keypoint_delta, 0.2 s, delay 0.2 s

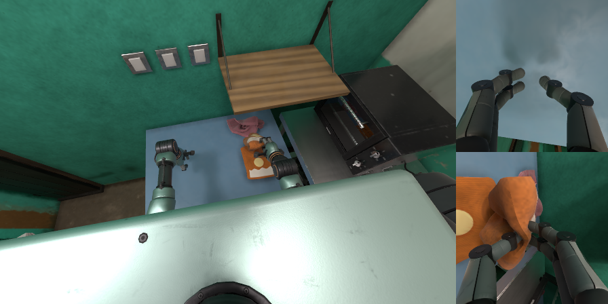R 175 669 382, -13 57 81, -9 -82 56, 1, tips 0 -19 144, 12 0 146, -12 -3 145. L -233 797 328, 6 99 15, 16 14 -98, 21, tips 0 20 145, 12 -19 147, -12 -19 147. Base. Head -10 64. Camera 866, 0 90 44, 100 0 0

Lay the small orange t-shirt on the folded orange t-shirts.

R503515482500497503500504498t500519492i500484491m500485491 L500500500499500505500501496t500500501i500500500m500500500 B500500500
